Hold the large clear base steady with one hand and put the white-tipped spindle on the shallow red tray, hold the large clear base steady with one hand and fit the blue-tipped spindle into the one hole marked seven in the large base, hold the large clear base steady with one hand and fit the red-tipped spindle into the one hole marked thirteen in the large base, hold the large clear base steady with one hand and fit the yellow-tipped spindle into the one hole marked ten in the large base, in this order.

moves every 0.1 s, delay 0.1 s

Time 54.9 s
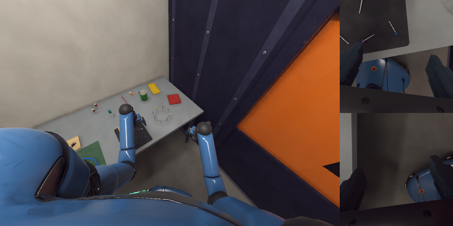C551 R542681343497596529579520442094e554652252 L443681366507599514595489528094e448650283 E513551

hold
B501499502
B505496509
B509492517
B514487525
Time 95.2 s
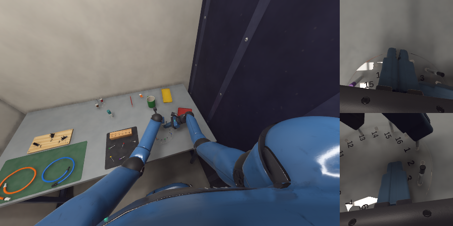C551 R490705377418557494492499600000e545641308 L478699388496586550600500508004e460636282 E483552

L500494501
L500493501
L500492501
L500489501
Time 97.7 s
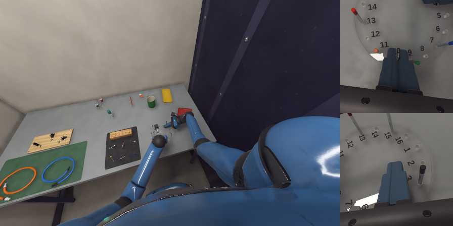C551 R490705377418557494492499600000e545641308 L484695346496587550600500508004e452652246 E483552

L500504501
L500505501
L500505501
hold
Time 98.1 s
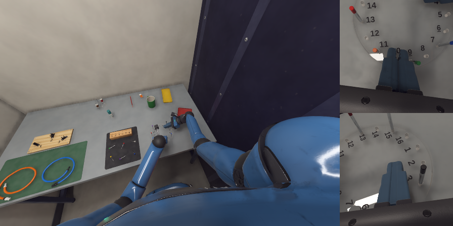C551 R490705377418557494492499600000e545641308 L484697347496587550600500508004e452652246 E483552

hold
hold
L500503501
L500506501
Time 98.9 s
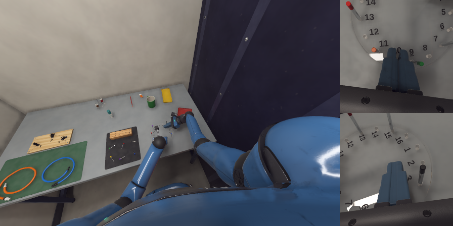C551 R490705377418557494492499600000e545641308 L484700347496587550600500508004e452652245 E483552

hold
hold
hold
hold
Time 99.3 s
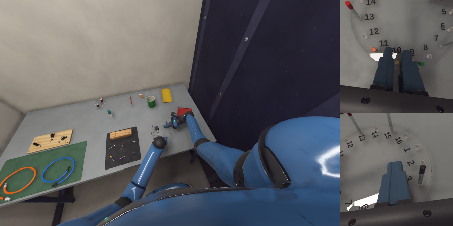C551 R490705377418557494492499600000e545641308 L484700346496587550600500508013e452652245 E483552

hold
hold
hold
R500494499 L500494501
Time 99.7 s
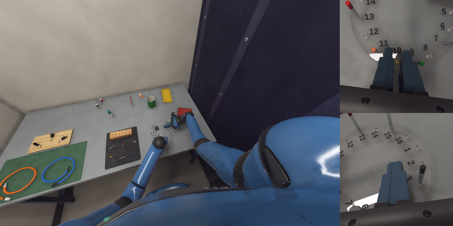C551 R490705377418557494492499600000e545641308 L484700346496587550600500508013e452652245 E483552

R500481498 L500487501
R500466500 L500481500
R501459498500500500510 L500477498500500500504
R505460495500501500508 L499473493
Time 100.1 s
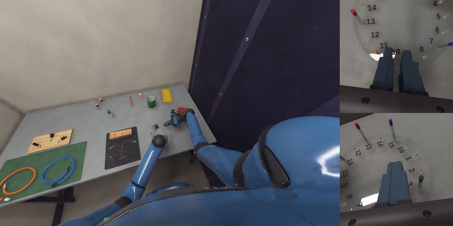C551 R490692376418558494492500600000e545644301 L484692346496587550600500508013e453652245 E483552

R511467491500502500523 L497471486500500500515
R521474486500504500500 L495475475
R528479481500506501525 L494480466500500501508
R528483480500507501500 L495484466
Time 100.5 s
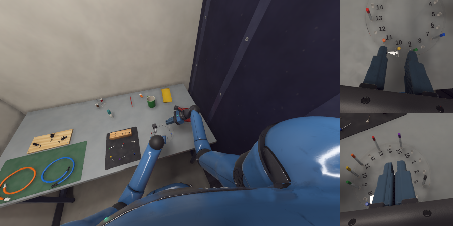C551 R497681372419558498497499600006e547647294 L482682338496587550600500508035e451653241 E483552

R524486483499506500531 L495486471500500500503
R517490488499504500500 L496490479
R511494492 L497495486
R506497497500501500500 L498498493
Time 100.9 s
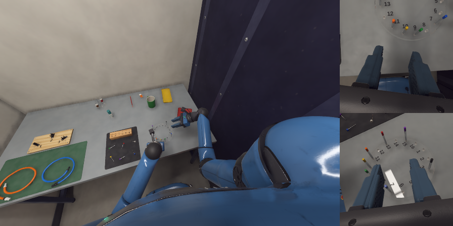C551 R506675365418558505505500600040e550651284 L480676327496586550600500507039e447654233 E483552

hold
hold
hold
hold
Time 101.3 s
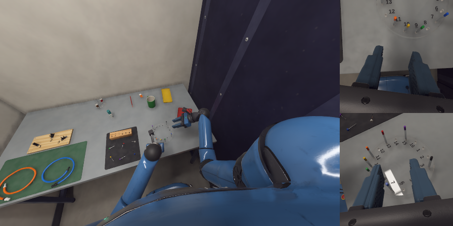C551 R507675365419558505506500600040e550651282 L480676325496587550600500508039e446654231 E483552

hold
R500500499
L500500499
hold
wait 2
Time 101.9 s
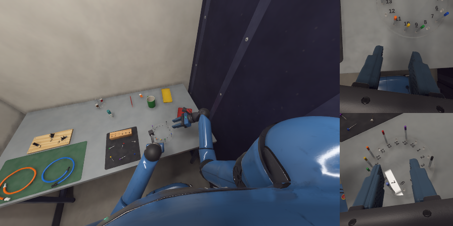C551 R507675364419558505506500600040e550651282 L480676325496587550600500508039e446654231 E483552

hold
hold
hold
hold
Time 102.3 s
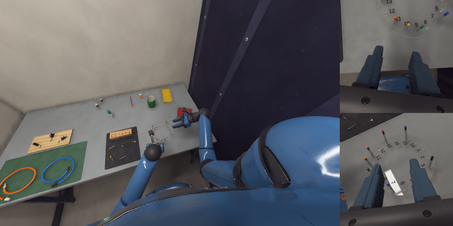C551 R507675364419558505506500600040e550651282 L480676325496587550600500507039e446654231 E483552

hold
hold
hold
hold
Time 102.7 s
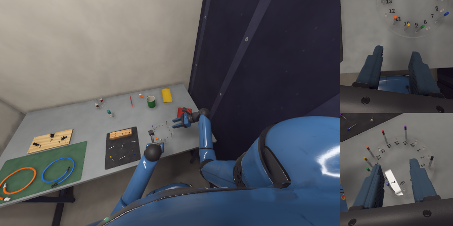C551 R507675364419558505506500600040e550651282 L480676325496587550600500507039e446654231 E483552

done
